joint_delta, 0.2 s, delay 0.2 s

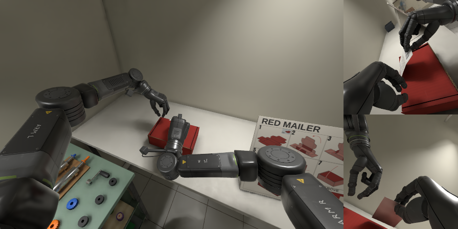R joints 74 -1 -106 94 -26 -99 107, 520 124 975, 86 9 -50, 50 -5 86, 0, tips 15 41 123, 23 52 125, 6 53 125, -10 43 56, -22 41 51. L joints 93 38 -101 52 142 -74 -79, 579 227 948, -6 -13 -99, -11 99 -13, 8, tips 15 -35 125, 23 -58 125, 6 -58 125, -10 -40 66, -21 -39 60. Torso joints 288. Base. Head 16 38. Camera 98 26 1388, 73 22 -65, 28 -96 -1

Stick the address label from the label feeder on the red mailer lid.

R415501509477416509488500t502507498i499495498m499497499r500500500l500500500 L498489496534495538526499t500500500i500500500m500500500r500500500l500500500 B500500500
